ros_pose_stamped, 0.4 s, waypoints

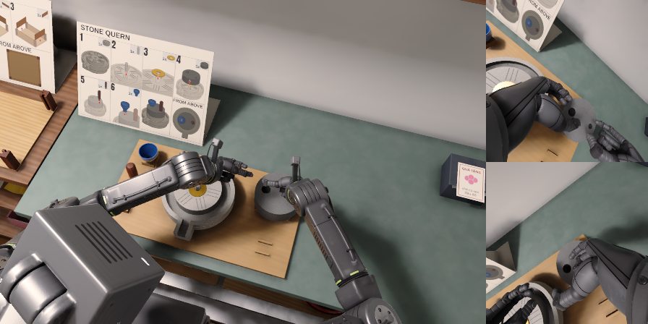R 577 -149 167, 20 82 -54, 59 -54 -61, 40, tips 12 3 98, 12 76 98, 5 36 62, -8 34 55, -18 33 49. L 573 -74 183, 24 -86 -45, -59 -50 64, 34, tips 13 -16 105, 20 -62 106, 5 -63 105, -8 -33 55, -18 -33 50. Base. Camera -14 -215 1219, 50 13 -85, 28 -96 2
right_pose: {position: {x: 0.5769, y: -0.1488, z: 0.1671}, orientation: {x: -0.846, y: -0.231, z: -0.231, w: 0.421}}
right_gripper: {position: 0.0400}
right_thumb: {thumb_x: 0.0124, thumb_y: 0.0034, thumb_z: 0.0976}
right_index: {index_x: 0.0124, index_y: 0.0755, index_z: 0.0978}
right_middle: {middle_x: 0.0054, middle_y: 0.0365, middle_z: 0.0622}
right_ring: {ring_x: -0.0084, ring_y: 0.0342, ring_z: 0.0550}
right_little: {little_x: -0.0181, little_y: 0.0333, little_z: 0.0494}
left_pose: {position: {x: 0.5730, y: -0.0741, z: 0.1832}, orientation: {x: 0.824, y: -0.212, z: 0.264, w: 0.453}}
left_gripper: {position: 0.0342}
left_thumb: {thumb_x: 0.0127, thumb_y: -0.0156, thumb_z: 0.1049}
left_index: {index_x: 0.0200, index_y: -0.0623, index_z: 0.1056}
left_middle: {middle_x: 0.0055, middle_y: -0.0625, middle_z: 0.1050}
left_ring: {ring_x: -0.0080, ring_y: -0.0334, ring_z: 0.0554}
left_little: {little_x: -0.0177, little_y: -0.0329, little_z: 0.0499}
base: {forward: 0.0000, left: 0.0000, turn_left: 0.000}

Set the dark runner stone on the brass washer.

right_pose: {position: {x: 0.5929, y: -0.2070, z: 0.1801}, orientation: {x: -0.828, y: -0.132, z: -0.224, w: 0.497}}
right_gripper: {position: 0.0406}
right_thumb: {thumb_x: 0.0124, thumb_y: 0.0033, thumb_z: 0.0976}
right_middle: {middle_x: 0.0054, middle_y: 0.0364, middle_z: 0.0621}
right_ring: {ring_x: -0.0084, ring_y: 0.0341, ring_z: 0.0544}
right_little: {little_x: -0.0179, little_y: 0.0333, little_z: 0.0490}
left_pose: {position: {x: 0.5924, y: -0.1278, z: 0.1802}, orientation: {x: 0.827, y: -0.136, z: 0.222, w: 0.498}}
left_gripper: {position: 0.0339}
left_thumb: {thumb_x: 0.0127, thumb_y: -0.0155, thumb_z: 0.1049}
left_middle: {middle_x: 0.0054, middle_y: -0.0617, middle_z: 0.1050}
left_ring: {ring_x: -0.0081, ring_y: -0.0334, ring_z: 0.0555}
left_little: {little_x: -0.0176, little_y: -0.0330, little_z: 0.0499}
